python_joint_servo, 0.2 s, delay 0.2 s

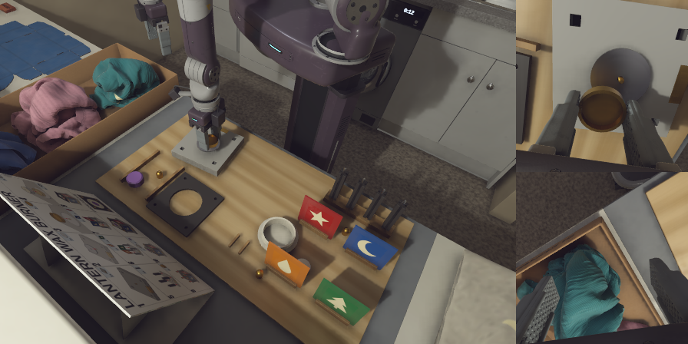R joints 21 24 24 126 -1 7 -20, 313 -289 206, 0 0 -100, 0 100 0, 94. L joints -30 46 33 102 52 -1 93, 325 38 80, -1 1 -100, -91 -42 0, 45. Torso joints 825. Base. Camera 595 617 720, -39 -50 -78, -83 56 6
right.servo_j([0.375, 0.417, 0.411, 2.199, -0.018, 0.114, -0.357])
right.gripper.move(0.094)
left.servo_j([-0.521, 0.802, 0.572, 1.785, 0.908, -0.009, 1.621])
left.gripper.move(0.045)
torso.move(0.825)
base.move(0.000, 0.000, 0.000)

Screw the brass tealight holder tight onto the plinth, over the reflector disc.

right.servo_j([0.374, 0.418, 0.411, 2.198, -0.013, 0.114, -0.361])
left.servo_j([-0.600, 0.857, 0.512, 1.779, 0.996, 0.001, 1.701])
left.gripper.move(0.041)
